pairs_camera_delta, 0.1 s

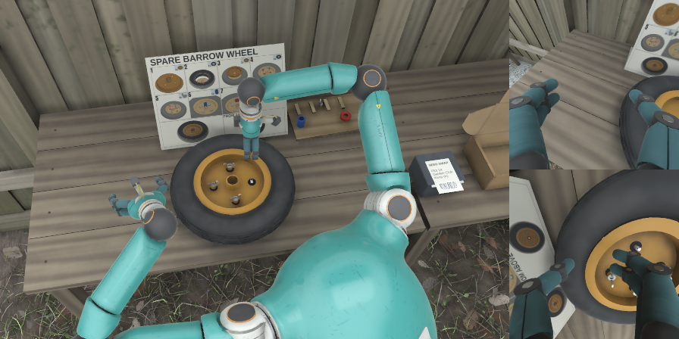R -14 -70 1382, -2 55 84, 7 84 -54, 53, tips 0 -38 145, 12 34 146, -12 31 146. L -304 56 1209, -43 -27 86, 86 -42 30, 105, tips 0 62 145, 12 -60 147, -12 -60 147. Base. Camera 1246, 1 -55 -84

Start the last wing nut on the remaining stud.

R: position x=+56 y=-30 z=+19 rotation rx=+0.0 ry=+0.3 rz=+0.4 grip=-9 thumb thumb_x=+0 thumb_y=+7 thumb_z=+1 index index_x=+0 index_y=-4 index_z=+1 middle middle_x=+0 middle_y=+0 middle_z=+0 | L: position x=+0 y=+0 z=+0 rotation rx=+0.0 ry=-0.1 rz=+0.0 thumb thumb_x=+0 thumb_y=+0 thumb_z=+0 index index_x=+0 index_y=-1 index_z=+0 middle middle_x=+0 middle_y=+0 middle_z=+0 | base forward=+0 left=+0 turn_left=+0.0
